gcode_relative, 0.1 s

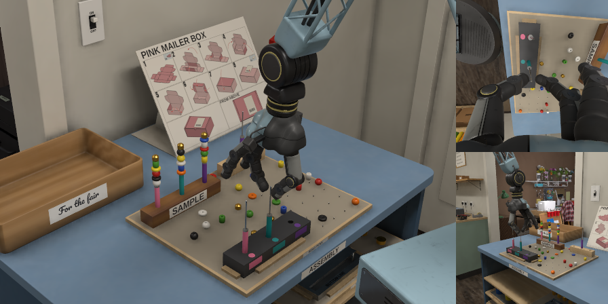R 561 145 172, 7 4 -100, 95 31 8, 12, tips 0 -18 174, 30 97 175, 0 17 177, -30 97 175. Camera -453 796 919, 77 -42 -49, -47 -88 1

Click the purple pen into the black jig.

G91 G1 X12.5 Y-5.1 Z20.6 A0.0 B0.0 C0.0 S26.2
M100 (thumb) 0.0 -1.2 0.0
M100 (index) 0.0 5.5 -4.6
M100 (ring) 0.0 3.1 -1.6
